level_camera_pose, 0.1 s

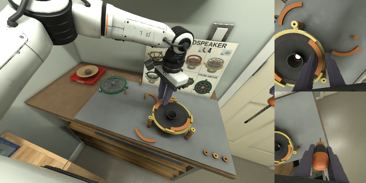R 367 184 178, 0 100 0, 72 0 -69, 29. L 117 367 314, 0 100 0, -42 0 91, 26. Base. Head 15 45. Camera 476, 0 71 71, 100 0 0
R592546295500600500572500431029 L529592329500600500458500591026 B500500500 E500500

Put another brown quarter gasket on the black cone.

R592546295500600500572500431019 L529589332500600500479500598026
